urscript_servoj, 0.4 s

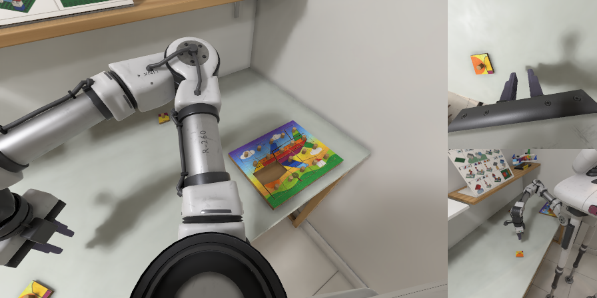R joints 9 109 -81 131 110 -85 58, 414 301 71, 1 -1 -100, 91 -41 1, 23. Torso joints 480. Base. Camera 245 -14 506, 62 -11 -77, -18 -98 0
servoj([0.1521, 1.8944, -1.4200, 2.2942, 1.9113, -1.4753, 1.0040])
rq_move(202)
set_torso([0.480])
set_base([0.000, 0.000, 0.0000])

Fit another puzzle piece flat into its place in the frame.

servoj([-0.1267, 1.8820, -1.4627, 2.2244, 1.8856, -1.4693, 1.3114])
set_torso([0.481])
